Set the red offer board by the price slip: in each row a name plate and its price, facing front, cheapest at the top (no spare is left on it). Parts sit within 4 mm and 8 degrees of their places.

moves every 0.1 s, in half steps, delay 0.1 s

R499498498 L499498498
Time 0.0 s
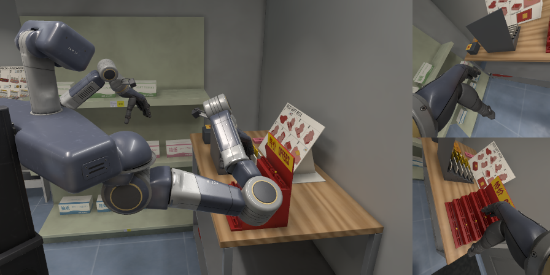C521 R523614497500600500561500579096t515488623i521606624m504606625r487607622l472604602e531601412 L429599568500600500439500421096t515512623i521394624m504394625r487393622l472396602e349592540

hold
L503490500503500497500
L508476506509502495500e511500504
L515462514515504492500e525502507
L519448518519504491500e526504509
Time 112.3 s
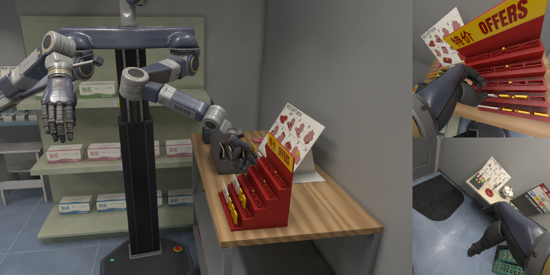C521 R409572454500600500526500403096t515488623i521606624m504606625r487607622l472604602e337560499 L533632525501600492423496437012t514467624i524440625m506440625r490460566l479461558e438555526

L501466574498446502500e527480483
L503472574502446504500
L505476572506448503500
L505478572506448503500
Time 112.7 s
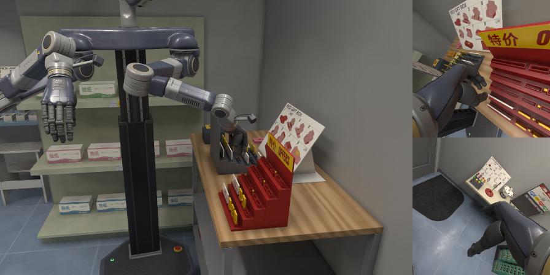C521 R409572454500600500526500403096t515488623i521606624m504606625r487607622l472604602e337560499 L533625541502600493454494411012t514467624i524440625m506440625r490460566l479461560e443551523

L507480574509448505500e560500476
L509482573511448507500e570494473
L511484573511448507500
L511486575511448507500
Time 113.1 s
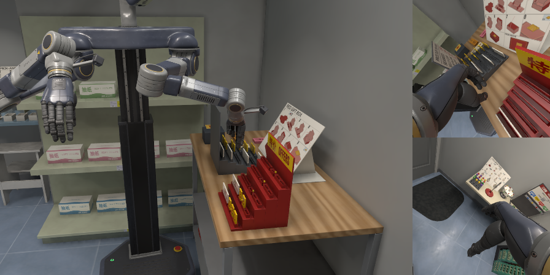C521 R409572454500600500526500403096t515488623i521606624m504606625r487607622l472604602e337560499 L534621557500600500492500400012t514467624i524440625m506440625r490460566l479461560e455550518

L511486577513450509500e593508485
L509488579513450511500
L510492585511450513500
L508494590511450513500e617516509
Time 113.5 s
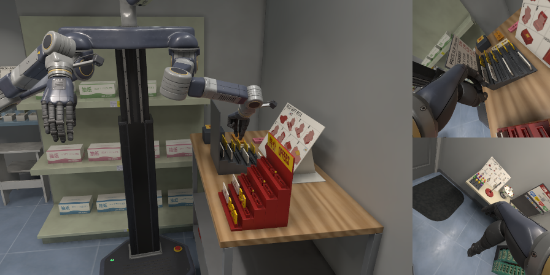C521 R409572454500600500526500403096t515488623i521606624m504606625r487607622l472604602e337560499 L536618574491599508531510405012t514467624i524440625m506440625r490460566l479461560e475552514

L505496592513450513500e618520521
L501502596513450513500e622524535
L497508603511450513500e623528549
L492512607511452515500e621534565
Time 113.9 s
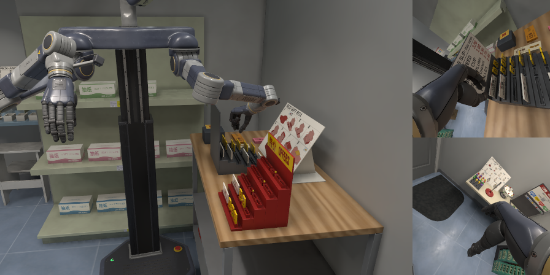C521 R409572454500600500526500403096t515488623i521606624m504606625r487607622l472604602e337560499 L537618594478597511562523425012t514467624i524440625m506440625r490460566l479461560e501557519

L486516606511452515500e612538578
L479522602511450515500e603540591
L473526595513450515500e587544598
L468528585514452517500e572542602
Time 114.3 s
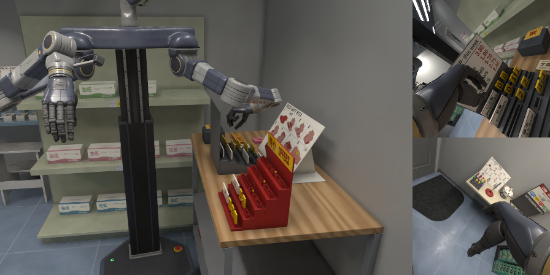C521 R409572454500600500526500403096t515488623i521606624m504606625r487607622l472604602e337560499 L533622616462592508582537455012t515467624i524440625m506440625r490460566l479461560e527564536

L461532574512452517500e558540605
L458534566512452517500e546536606
L457534554511456515500e533532599
L458532544509462515500e520530590
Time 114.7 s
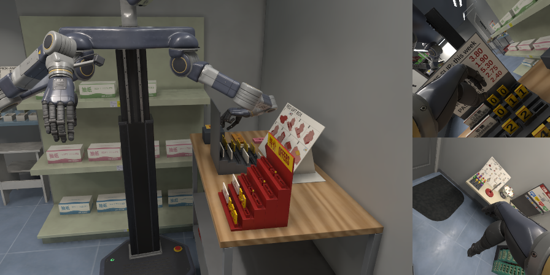C521 R409572454500600500526500403096t515488623i521606624m504606625r487607622l472604602e337560499 L524629631449586500585551490012t515467624i524440625m506440625r490460566l479461560e540573560

L465532531505470512500
L474530523503476508500
L485524513503486506500
L493520507
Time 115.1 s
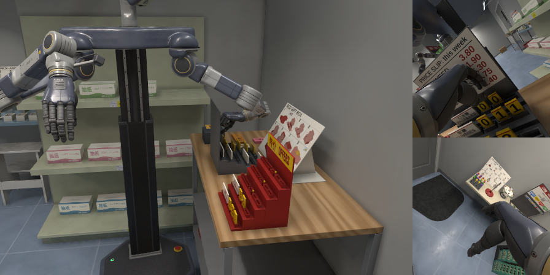C521 R409572454500600500526500403096t515488623i521606624m504606625r487607622l472604602e337560499 L517636637442581491580559511012t515467624i524440625m506440625r490460566l479461560e543579577

L496512502
L498504502
hold
L498500502
hold
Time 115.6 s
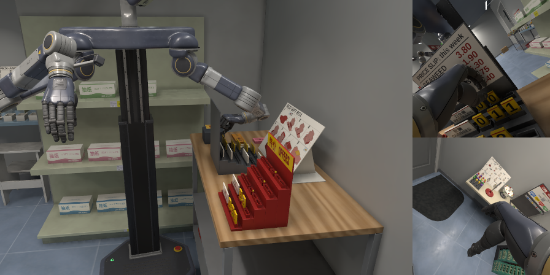C521 R409572454500600500526500403096t515488623i521606624m504606625r487607622l472604602e337560499 L517638638442581491580559511012t514467624i524440625m506440625r490460566l479461560e543581580

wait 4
L496500500
hold
hold
hold
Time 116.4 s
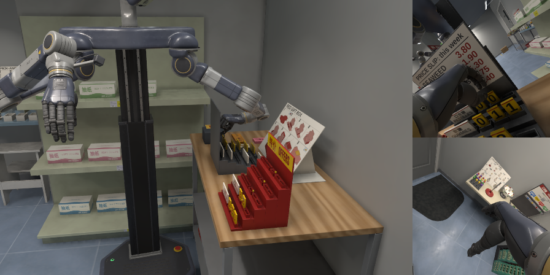C521 R409572454500600500526500403096t515488623i521606624m504606625r487607622l472604602e337560499 L516638637442581491580559511012t514467624i524440625m506440625r490460566l479461560e542581579

L494512501
L492524501
L494526503m500499500e497506510
L496524502500498498500
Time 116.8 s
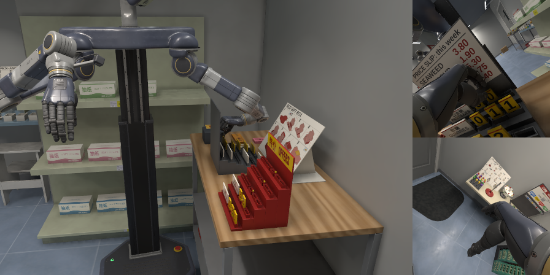C521 R409572454500600500526500403096t515488623i521606624m504606625r487607622l472604602e337560499 L516642637442581492580559511012t514467624i524440625m506441625r490460566l479461560e542583580

L498518502501498490500
L500512502503500486500m500498501
L500504500501502490500m500498501
hold
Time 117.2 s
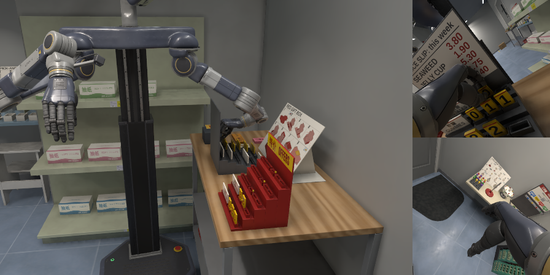C521 R409572454500600500526500403096t515488623i521606624m504606625r487607622l472604602e337560499 L516645638447584492583554512012t514467624i524440625m506440625r490460566l479461560e542583580

L498500502500500498500
L498500502m500498501
hold
hold
Lt501496500i500503500m500504500
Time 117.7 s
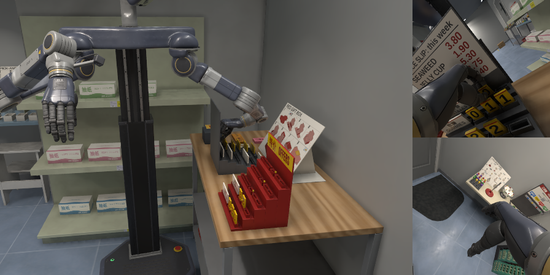C521 R409572454500600500526500403096t515488623i521606624m504606625r487607622l472604602e337560499 L517645638448585492584553512013t514467624i524440625m506439626r490460566l479461560e542582580

Lt501495500m500506500
Lt500495500i500504500m500506499
Lt500495500i500504500
Lt500495500i500503500m500501499
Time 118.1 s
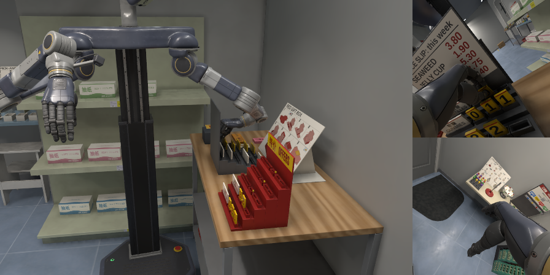C521 R409572454500600500526500403096t515488623i521606624m504606625r487607622l472604602e337560499 L516645637448585492584553512004t515462625i524443625m506443626r490460566l479461560e542582580

Lt500497499i499501500m500503499
Lt501494497i499503498m500505497r500500498l500500499
Lt501490496i498505498m499508497r500500497l501500497
Lt501490496i499506498r500500497
Lr500500497l501499497
